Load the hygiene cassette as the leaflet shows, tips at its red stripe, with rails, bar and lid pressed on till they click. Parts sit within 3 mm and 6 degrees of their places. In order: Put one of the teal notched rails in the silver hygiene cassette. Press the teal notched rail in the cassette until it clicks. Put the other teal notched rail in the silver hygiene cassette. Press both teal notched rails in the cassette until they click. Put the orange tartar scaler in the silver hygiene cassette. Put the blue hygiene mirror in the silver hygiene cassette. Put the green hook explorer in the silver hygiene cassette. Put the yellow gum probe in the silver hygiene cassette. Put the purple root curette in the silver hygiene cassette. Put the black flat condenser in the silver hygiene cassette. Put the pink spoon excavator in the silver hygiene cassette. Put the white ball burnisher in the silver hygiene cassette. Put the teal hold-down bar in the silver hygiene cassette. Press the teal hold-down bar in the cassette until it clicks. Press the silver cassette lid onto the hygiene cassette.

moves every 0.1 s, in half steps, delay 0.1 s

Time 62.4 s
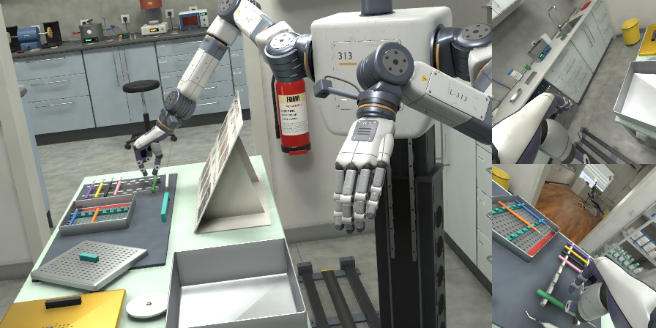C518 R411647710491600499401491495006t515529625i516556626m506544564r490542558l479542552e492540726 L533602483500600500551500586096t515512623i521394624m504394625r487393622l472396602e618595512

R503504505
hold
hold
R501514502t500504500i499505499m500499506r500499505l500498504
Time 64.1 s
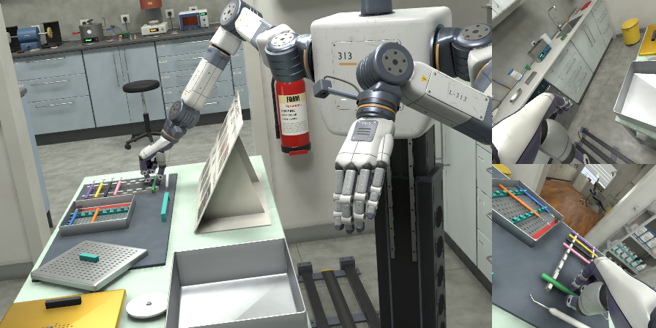C518 R414656713494600499400494495000t515536625i516557627m506543574r490540566l478539560e492547728 L533602483500600500551500586096t515512623i521394624m504394625r487393622l472396602e618595512

Ri501492497
Rm500500497r500500497l501501497
R500498500i501492497m500500497r500500497l501501497
R500484500m500500497
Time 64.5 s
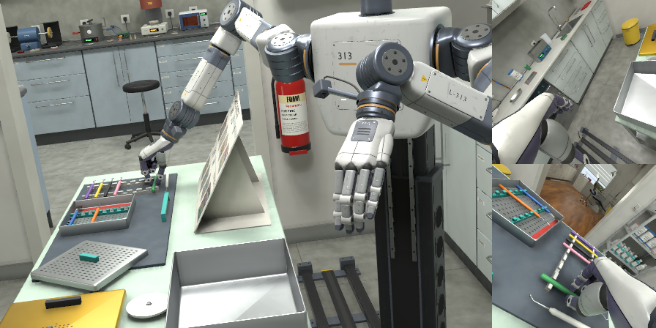C518 R414656713494600499400494495000t515536625i516556626m506543571r491540564l479539557e492547728 L533602483500600500551500586096t515512623i521394624m504394625r487393622l472396602e618595512

R499468498m500500497r500500497l500500498
R490456487
R480452468501498502500m500500497r499501498l500501498
R462468444
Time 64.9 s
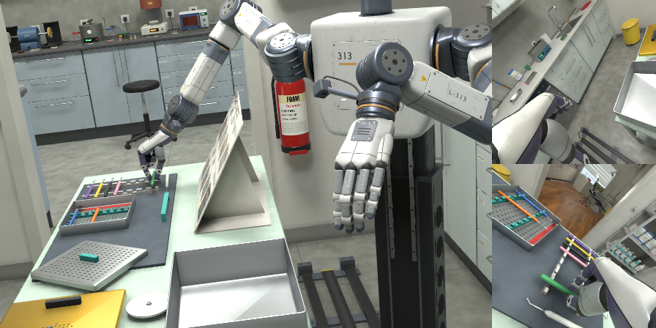C518 R413651712494600499400494495000t515536625i516556626m506543568r491540560l479539554e492542727 L533602483500600500551500586096t515512623i521394624m504394625r487393622l472396602e618595512

R446490425499500503500
R439502415m500501498r500501499l500501499e426498461
R438500413499500503500e425498455
R441500414500500504500e428502453
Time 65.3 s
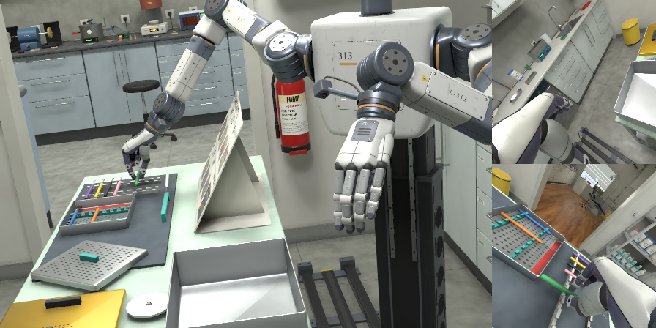C518 R403646698492600499400492494000t515536625i516556626m507544565r490541559l479541553e480537720 L533602483500600500551500586096t515512623i521394624m504394625r487393622l472396602e618595512

R441498414r500501499e433508455
R441500414499500503500e438514454
R441500414499500503500e443518456
R441500414500500504500e446526457
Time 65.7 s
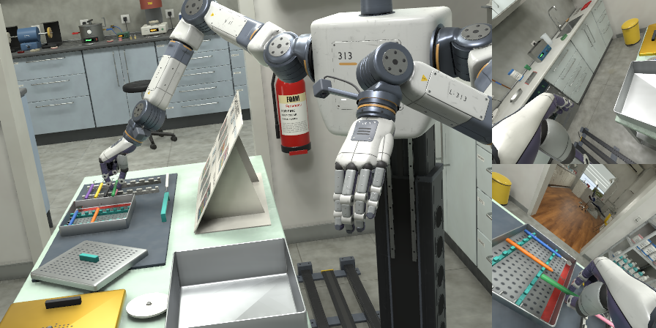C518 R390646680490599499401490494000t515536625i516556626m507545564r490542558l479541552e465539709 L533602483500600500551500586096t515512623i521394624m504394625r487393622l472396602e618594512

R441500414500502504500e454528462
R445500418500502504500e458536466
R450500427499500503500
R462508448499500503500
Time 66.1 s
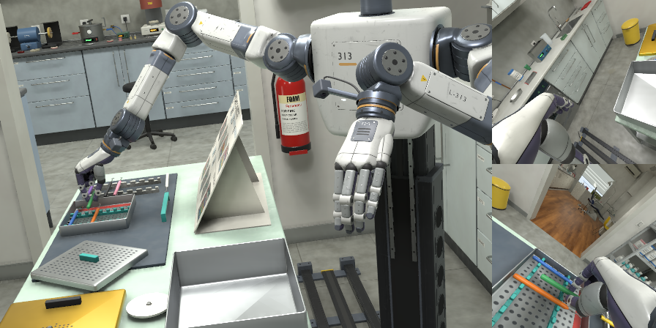C518 R378647661488599499401488495000t515536625i516556626m507545564r490542557l479541552e455545701 L533602483500600500551500586096t515512623i521394624m504394625r487393622l472396602e618594512

R476514465
R489510484
hold
hold
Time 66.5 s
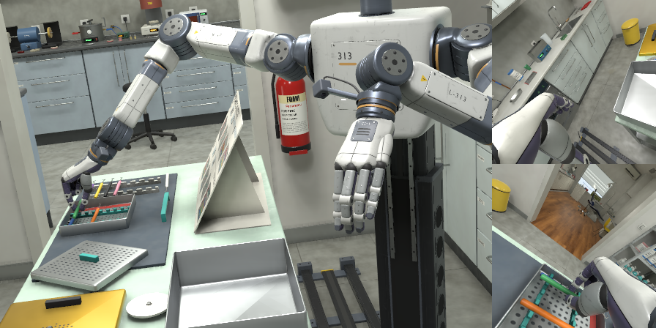C518 R372649653487599499401487495000t515536625i516556626m507545564r490542557l479541552e451552698 L533602483500600500551500586096t515512623i521394624m504394625r487393622l472396602e618594512

hold
R502516499
R503530498501500502500
R503534498
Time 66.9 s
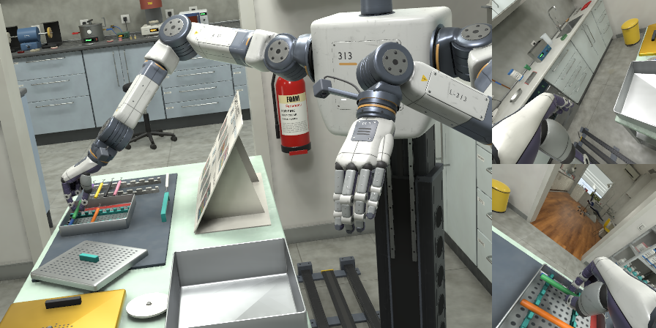C518 R372650653486599499401486495000t515536625i516556626m507545564r490542557l479541552e450552697 L533602483500600500551500586096t515512623i521394624m504394625r487393622l472396602e618594512

R500526500
R500516500
hold
hold
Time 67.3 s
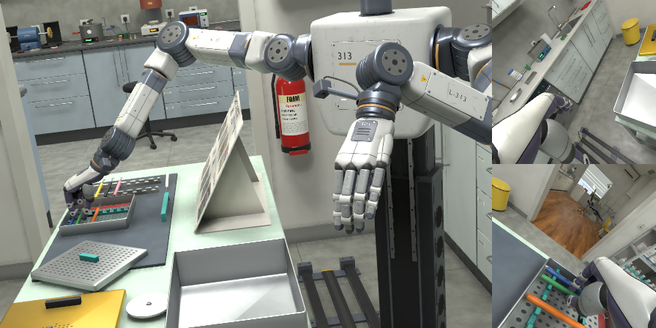C518 R372655653486599499401486495000t515536625i516556626m507545564r490542557l479541552e449556696 L533602483500600500551500586096t515512623i521394624m504394625r487393622l472396602e618595512

R500500500
R500498500
R500488500
R500478500
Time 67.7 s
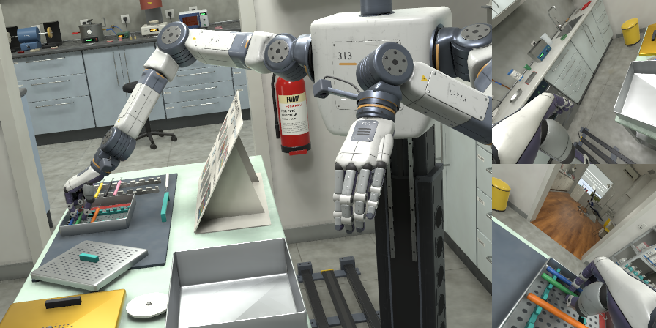C518 R372655653486599499401486495000t515536625i516556626m507545564r490542557l479541552e449556696 L533602483500600500551500586096t515512623i521394624m504394625r487393622l472396602e618595512

R500482500502500499500
R500492500
hold
hold
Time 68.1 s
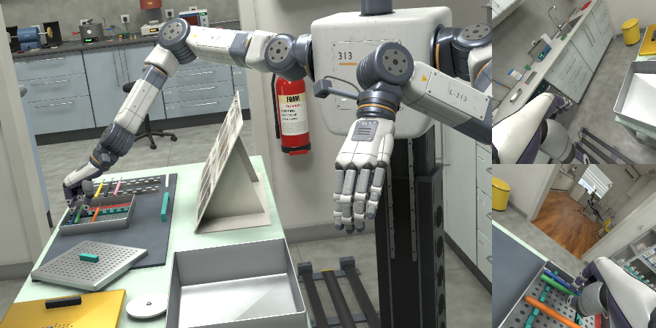C518 R372652653486599500401486495000t515536625i516556626m507545564r490542557l479541552e450554697 L533602483500600500551500586096t515512623i521394624m504394625r487393622l472396602e618595512

R497508504493500499500
R497514506488500500500t502509497i501493498
R497516506
R499514503
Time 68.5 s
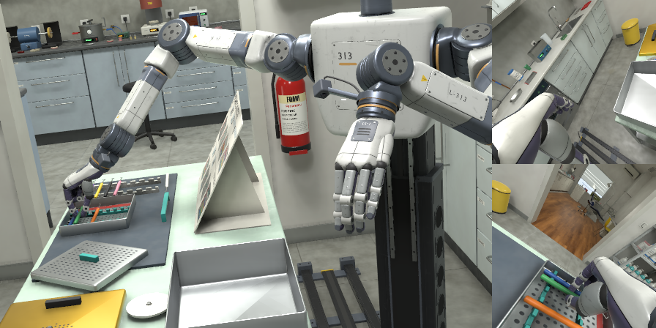C518 R372654653486599496401486495000t515537625i516556626m507545564r490542557l479541552e450554697 L533602483500600500551500586096t515512623i521394624m504394625r487393622l472396602e618595512

R500508500
hold
hold
Rt501507498i501495498
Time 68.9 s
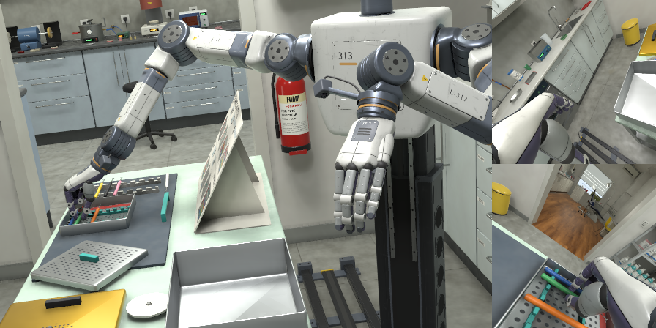C518 R372655654486599495401486496000t515536625i516556626m507545564r490542557l479541552e449555697 L533602483500600500551500586096t515512623i521394624m504394625r487393622l472396602e618594512

Rt500502499i500498499
Rt500499500i500501500
Rt500497500i499504500
Rt500496500i499506500
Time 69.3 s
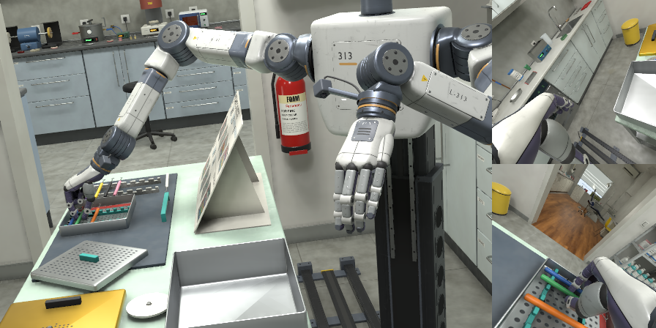C518 R372655654486599495401486496000t515535625i516556626m507545564r490542557l479541552e449555697 L533602483500600500551500586096t515512623i521394624m504394625r487393622l472396602e618595512

hold
Ri499506501
Rt500501500i499507502
R497498499i499507502
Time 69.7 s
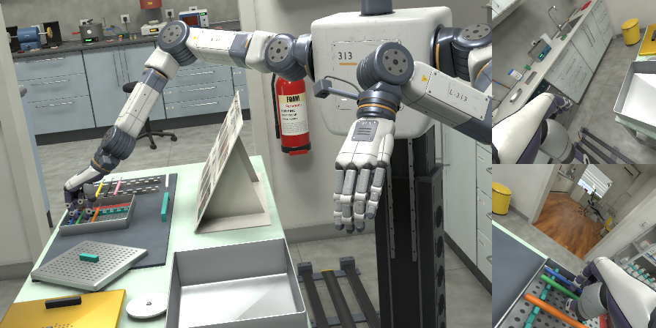C518 R372655654486599495401486496005t515531625i516557625m507545564r490542557l479541552e449555697 L533602483500600500551500586096t515512623i521394624m504394625r487393622l472396602e618595512

R497484499i499508502
R497468504i499508502
R497458527501500497500i499507501
R500458553i500500499m500499503r500500502l500499502
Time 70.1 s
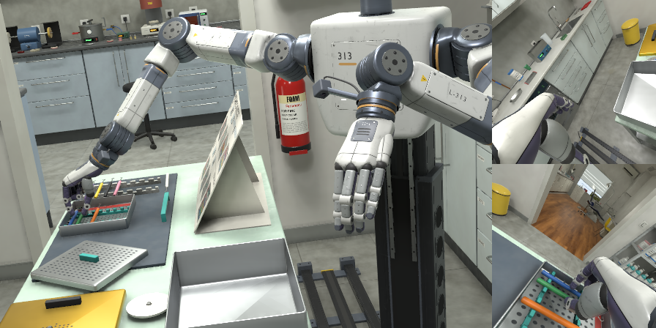C518 R372651654487599495401486496007t515532625i515565627m507545564r490542557l479541552e450553698 L533602483500600500551500586096t515512623i521394624m504394625r487393622l472396602e618595512

R499472585502500495500i500497499m500498504l500500503
R499492606502500492500i500496499m500499507r500499506l500500504
R497502614502500492500m500500506l500500503
R498502616502500492500r500500503
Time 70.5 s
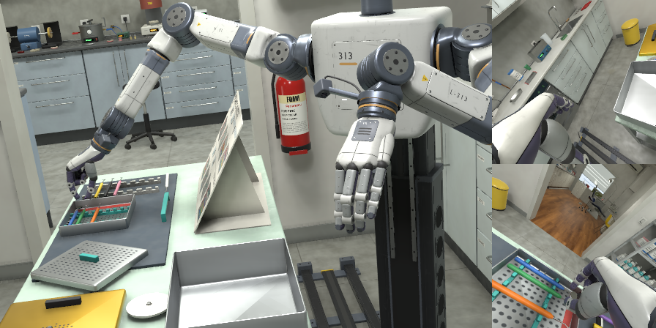C518 R372646673491600497401491495005t515532625i515563626m507543569r490541562l478541556e454544699 L533602483500600500551500586096t515512623i521394624m504394625r487393622l472396602e618595512

R499500613502500492500i500499500r500500502l500500502
R498498616503498494500m500500502r500500502
R499500608503498494500l500500501
R498504599502500492500l500499501
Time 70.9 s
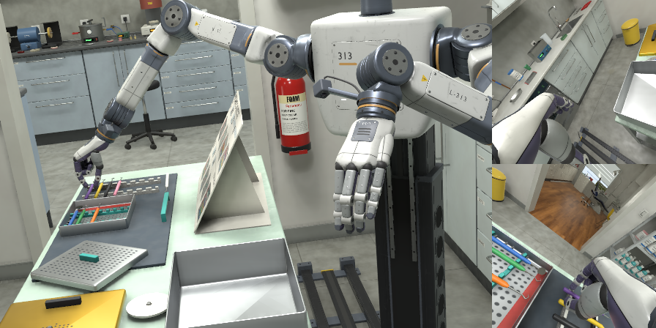C518 R371646697496600498400496494005t515532625i515561626m507543573r490541565l478541558e454540698 L533602483500600500551500586096t515512623i521394624m504394625r487393622l472396602e618595512

R498512574503500494500r500499501
R500516548
R501512522l501499501
hold
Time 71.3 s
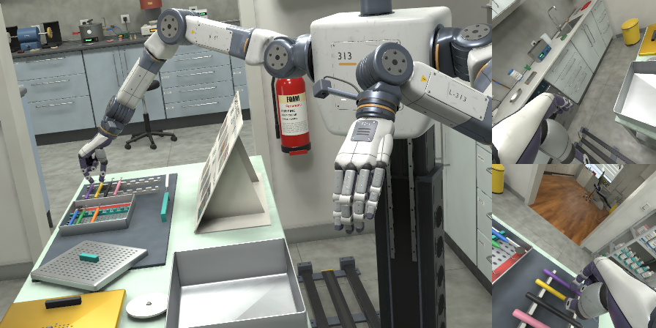C518 R371649712500600500400500494005t515532625i515561626m507543574r490540566l478540559e451544696 L533602483500600500551500586096t515512623i521394624m504394625r487393622l472396602e618595512

R500500500
hold
R499504498
R502516495
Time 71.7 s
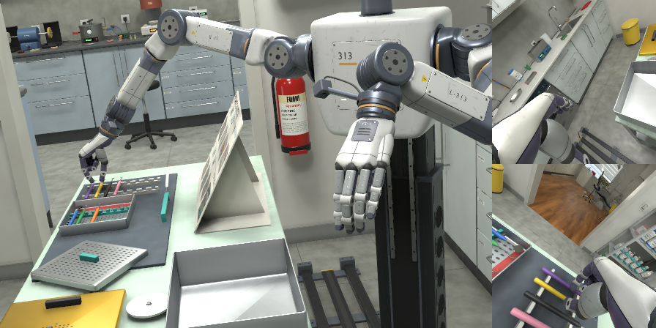C518 R371649712500600500400500494005t515532625i515561626m507543574r490540566l479539559e451545696 L533602483500600500551500586096t515512623i521394624m504394625r487393622l472396602e618595512

R502528492501500497500
R502534495
R500532500
R502522499
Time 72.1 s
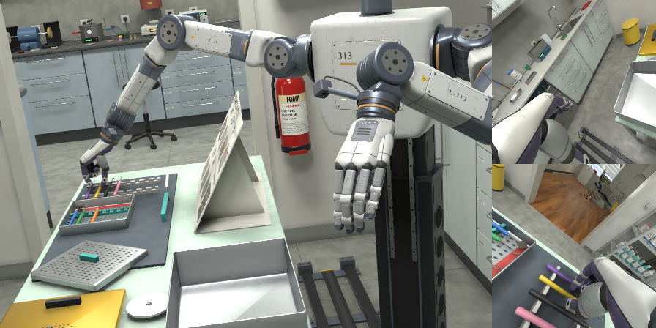C518 R372654711501600500400501494005t515532625i515561626m507543574r490540566l479539559e450548696 L533602483500600500551500586096t515512623i521394624m504394625r487393622l472396602e618594512

hold
hold
hold
Rt500506500i501494500
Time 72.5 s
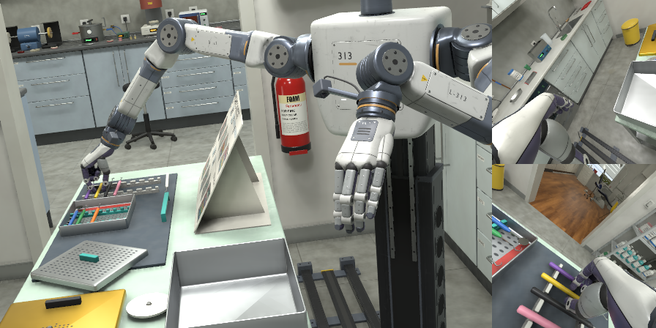C518 R372656711501600500400501494005t515532625i515561626m507543574r490540566l479539559e450550696 L533602483500600500551500586096t515512623i521394624m504394625r487393622l472396602e618594512

hold
Rt500506500i501493500
Rt500503499i500497499
Rt500507497i501493497m500500499r500500499l500500499
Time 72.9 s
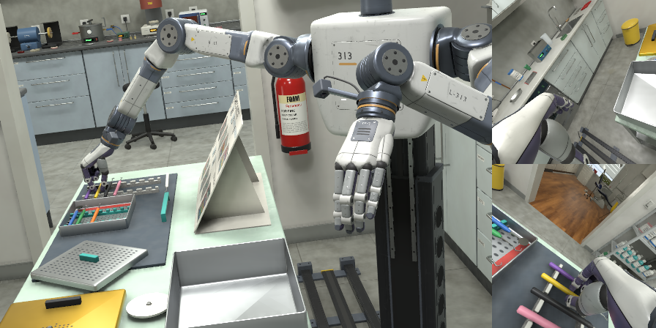C518 R372656711501600500400501494000t515536625i516557626m507543574r490540566l479539559e450550696 L533602483500600500551500586096t515512623i521394624m504394625r487393622l472396602e618595512

Rt501509497i502491497m500500497r500500497l500500497
hold
Ri501491497m500500497r500500497
R500496500m500500497r500500497l501501498
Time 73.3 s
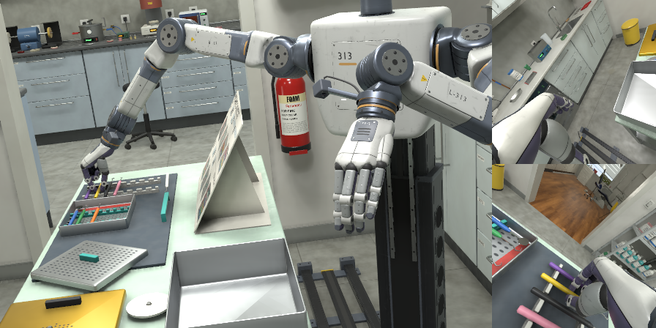C518 R372656711501600500400501494000t515537625i517557626m507543571r490540564l479539557e450550696 L533602483500600500551500586096t515512623i521394624m504394625r487393622l472396602e618595512

R500482500m500500497r500500497l501501498
R500466496
R501454477m500500497r500501497l500500498
R502454451
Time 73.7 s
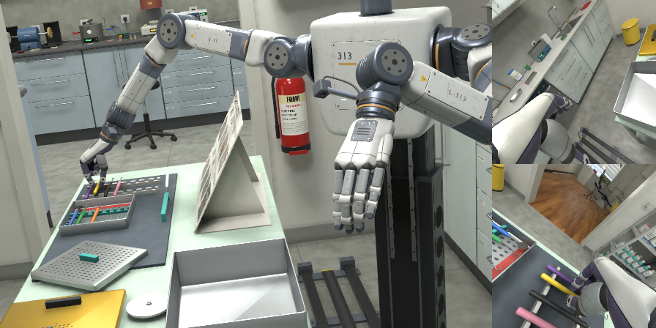C518 R372652710501600500400501494000t515537625i516556626m507543568r490540560l479540555e451547696 L533602483500600500551500586096t515512623i521394624m504394625r487393622l472396602e618594512

R506470421501500497500
R509490397500500496500m500501498r499501499l500501499
R507500386500500496500
R506500384500500496500
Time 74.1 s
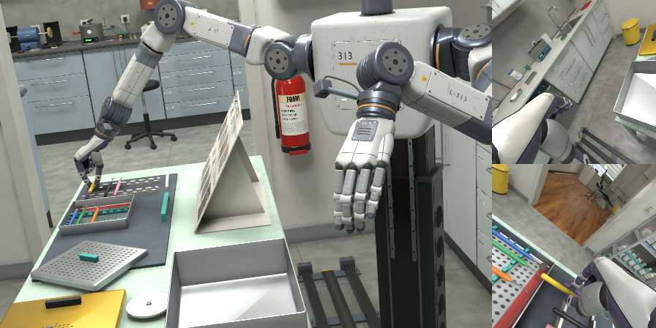C518 R373646692502600500400502494000t515537625i516556626m507544565r490541558l479541553e450538691 L533602483500600500551500586096t515512623i521394624m504394625r487393622l472396602e618594512

R508500388500500496500
R508500388498500497500
R508500390498500497500
R507502398500500496500
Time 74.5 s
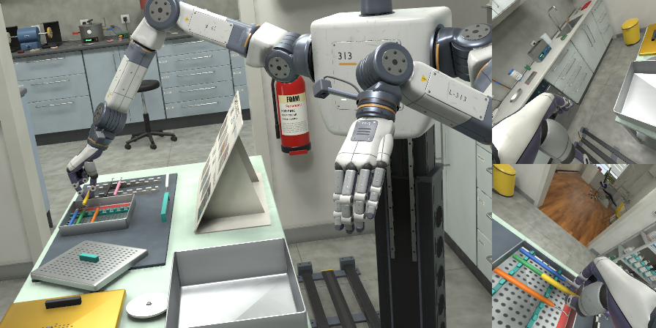C518 R375646668505600500400505494000t515537625i516556626m507544565r490541558l478541553e447533678 L533602483500600500551500586096t515512623i521394624m504394625r487393622l472396602e618594512

R506510421
R504514450499500498500
R502510478
hold
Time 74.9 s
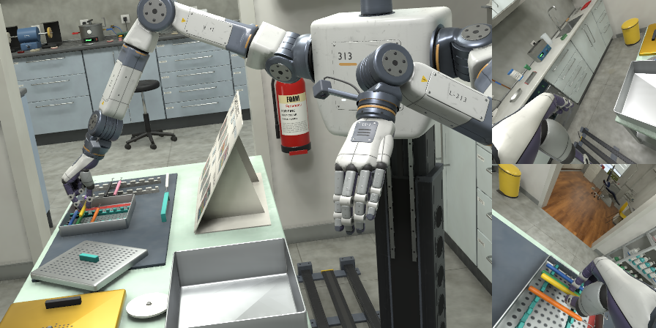C518 R376648653507600500400507494000t515537625i516556626m507544565r490541558l478541553e443532666 L533602483500600500551500586096t515512623i521394624m504394625r487393622l472396602e618594512

hold
hold
R501516502496500500500
R502530503493498499500
